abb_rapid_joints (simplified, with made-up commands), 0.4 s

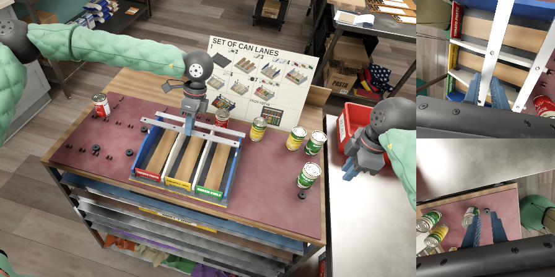R joints 122 64 -105 100 -75 100 -68, 738 -462 194, 0 0 -100, -97 -23 0, 20. L joints 114 30 -101 102 -53 89 -8, 681 7 146, -29 -6 -96, 93 22 -29, 20. Torso joints 527. Camera 190 -282 756, 60 27 -75, 48 -87 7
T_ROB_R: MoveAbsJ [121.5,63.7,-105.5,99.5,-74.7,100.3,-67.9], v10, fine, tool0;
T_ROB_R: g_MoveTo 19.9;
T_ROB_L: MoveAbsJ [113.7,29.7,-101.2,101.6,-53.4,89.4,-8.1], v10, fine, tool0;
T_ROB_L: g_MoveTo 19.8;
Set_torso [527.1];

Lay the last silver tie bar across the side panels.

T_ROB_R: MoveAbsJ [121.6,63.7,-105.5,99.6,-74.7,100.3,-67.8], v10, fine, tool0;
T_ROB_L: MoveAbsJ [113.2,28.8,-100.5,101.3,-52.5,89.0,-7.4], v40, fine, tool0;
T_ROB_L: g_MoveTo 0.3;
